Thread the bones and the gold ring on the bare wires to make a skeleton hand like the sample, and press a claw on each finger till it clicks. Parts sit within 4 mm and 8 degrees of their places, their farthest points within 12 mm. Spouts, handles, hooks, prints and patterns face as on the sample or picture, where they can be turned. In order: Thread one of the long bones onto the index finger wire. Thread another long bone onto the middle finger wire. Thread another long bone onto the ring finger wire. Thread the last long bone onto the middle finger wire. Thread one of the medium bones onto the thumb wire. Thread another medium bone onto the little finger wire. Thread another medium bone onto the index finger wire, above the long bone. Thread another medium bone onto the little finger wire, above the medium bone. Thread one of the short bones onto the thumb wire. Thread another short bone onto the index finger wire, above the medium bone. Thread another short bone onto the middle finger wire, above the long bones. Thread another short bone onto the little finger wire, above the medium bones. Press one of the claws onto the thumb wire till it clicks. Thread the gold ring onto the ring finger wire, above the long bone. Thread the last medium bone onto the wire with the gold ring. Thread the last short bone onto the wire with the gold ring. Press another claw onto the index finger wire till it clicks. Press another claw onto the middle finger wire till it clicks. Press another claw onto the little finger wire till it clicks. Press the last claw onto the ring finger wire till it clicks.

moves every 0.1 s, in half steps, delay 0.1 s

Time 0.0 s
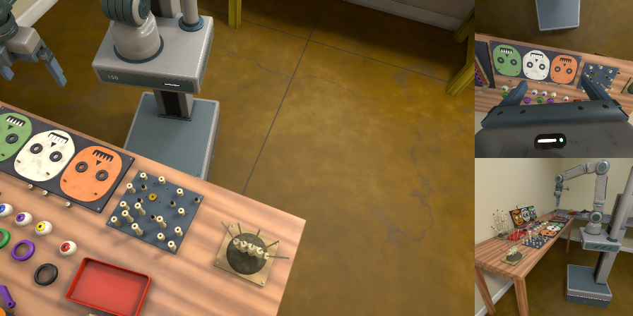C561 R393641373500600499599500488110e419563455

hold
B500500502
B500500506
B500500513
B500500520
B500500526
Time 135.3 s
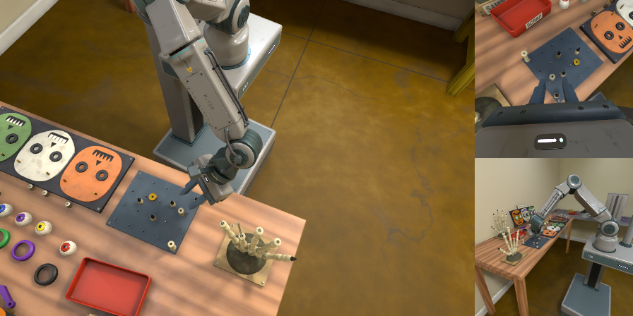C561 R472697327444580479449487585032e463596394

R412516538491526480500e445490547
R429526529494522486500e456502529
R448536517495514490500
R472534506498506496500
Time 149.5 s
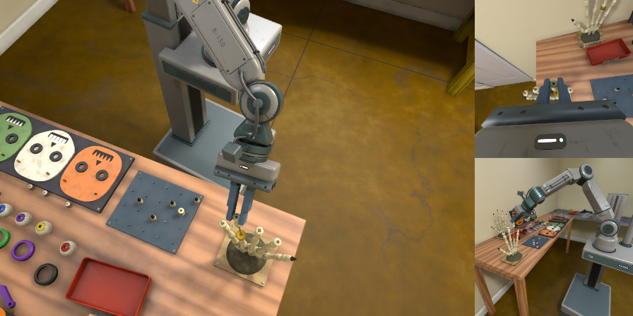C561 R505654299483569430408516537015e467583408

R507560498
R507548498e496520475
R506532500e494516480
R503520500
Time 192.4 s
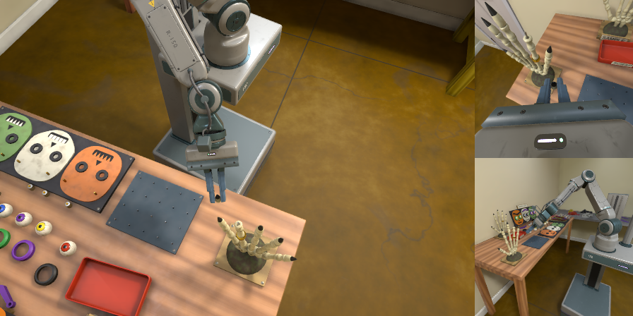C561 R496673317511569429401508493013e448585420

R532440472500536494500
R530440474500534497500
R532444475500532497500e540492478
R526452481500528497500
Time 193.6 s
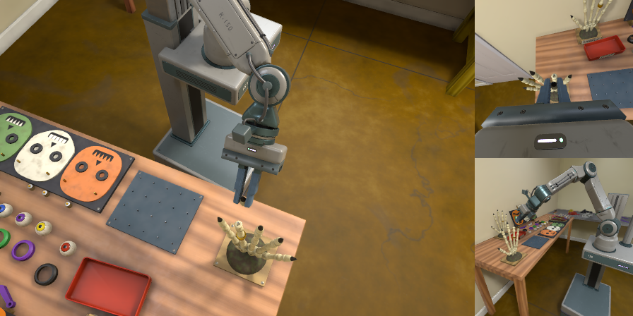C561 R508652308483570430408513536013e467579413

hold
hold
R495500487
R489500473
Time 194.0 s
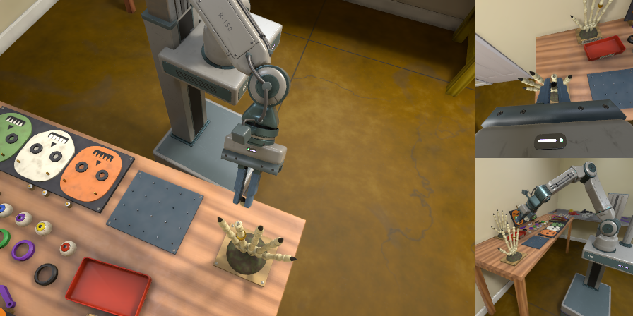C561 R507652307483570430408513536013e467579413

R485504461
R485510458e485526469
R489518471
R497522486
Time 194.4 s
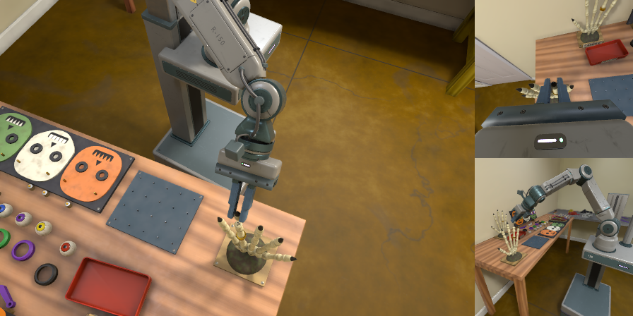C561 R505653299483570431408513536013e466583408

R504520498
R504522501
R501522499
R503524497
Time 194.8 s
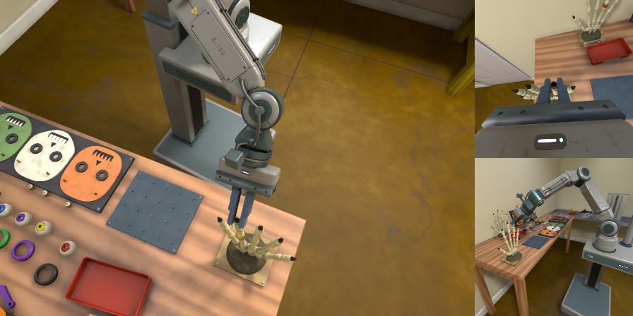C561 R505657299483570430408513536013e465585405

R503522497
R503526497
R503534497
R504540496
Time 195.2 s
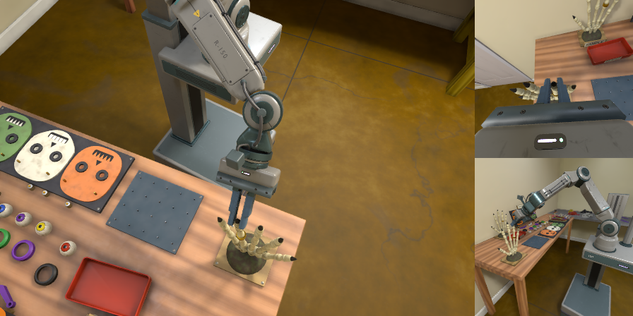C561 R505659299482568429408514536013e466585404

hold
hold
hold
R501522496e488514492
R500508497508498497510
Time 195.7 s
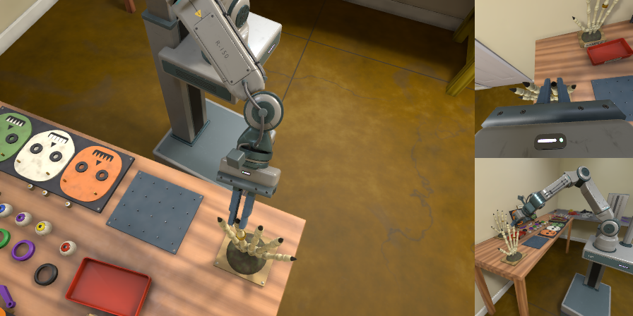C561 R505659299482567428408514536013e467585404

R500506497506498497506
R500498497
R503496511
R508498521
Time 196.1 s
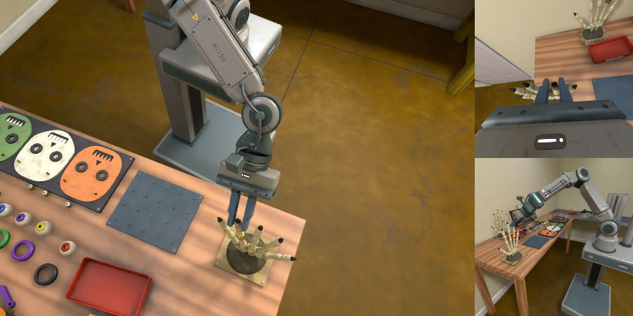C561 R505660298483569430408514536019e465586404

R517498541
R524494559e514470535
R529480574e518460550
R530466578500502500540e524454564
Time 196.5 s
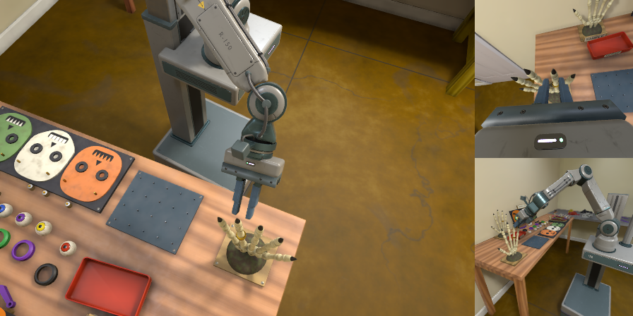C561 R509659306484569430408514536019e467582409

R529452574500502500540e530452573
R527448567501500501539e530458573
R521454553
R517464541
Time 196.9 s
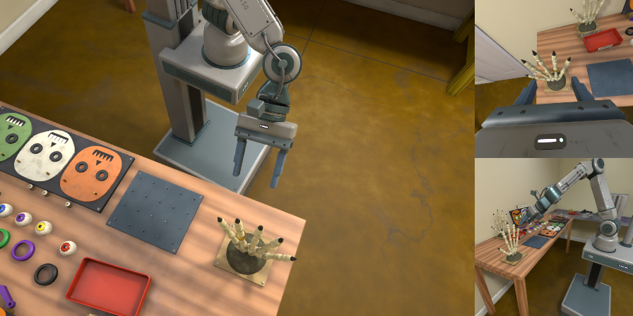C561 R514650322483569430408514536070e473572424

R513476527
R507486515
R502494507
hold
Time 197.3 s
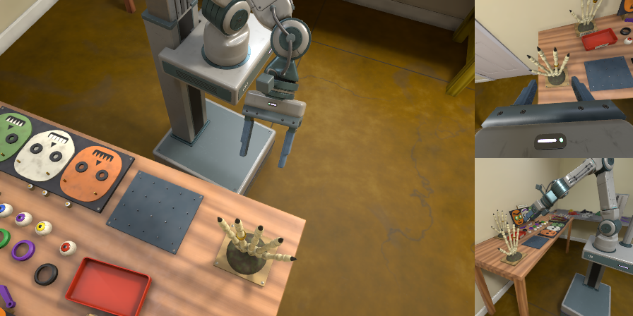C561 R517645328483570430408513536070e477568432

hold
hold
hold
hold
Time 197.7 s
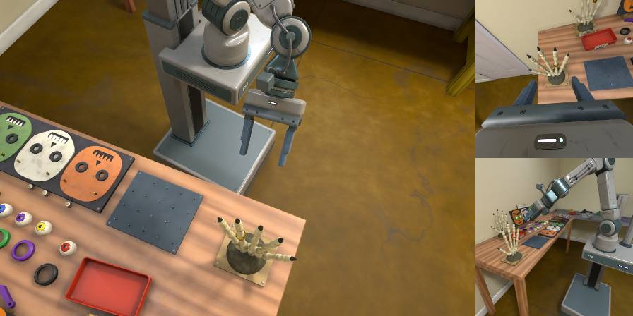C561 R517644329483570430408513536070e477568433

hold
hold
hold
hold
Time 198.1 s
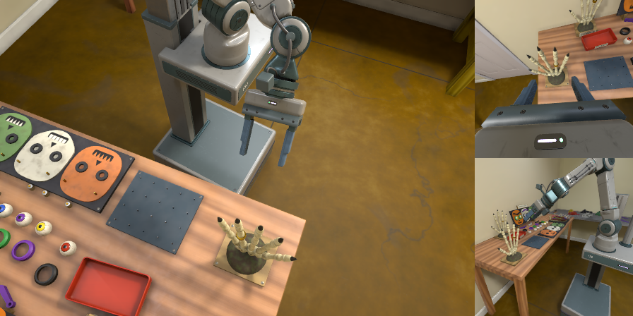C561 R517644329483570430408513536070e477568433

done
